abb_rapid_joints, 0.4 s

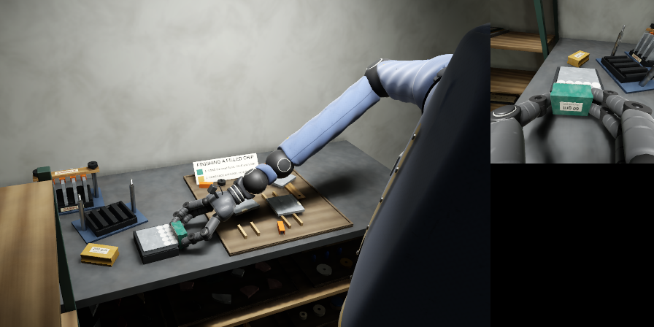R joints 68 63 -112 112 6 -1 153, 713 -186 895, 50 72 -48, 82 -57 1, 60, tips 0 -43 176, 15 39 178, -15 39 178. Torso joints 830. Camera 97 611 1654, 41 -78 -46, -87 -49 5
MoveAbsJ [68.0,63.4,-112.0,112.1,5.9,-1.4,152.7], vmax, fine, tool0;
g_MoveTo 60.1;
Set_thumb [0.0,-43.5,176.3];
Set_index [15.2,39.2,177.6];
Set_middle [-15.2,39.0,177.9];
Set_torso [830.1];

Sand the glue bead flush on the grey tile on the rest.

MoveAbsJ [68.1,63.3,-112.6,112.7,6.4,-2.1,152.5], vmax, fine, tool0;
g_MoveTo 45.2;
Set_thumb [0.0,-18.7,170.7];
Set_index [15.2,20.6,173.7];
Set_middle [-15.2,19.5,173.8];
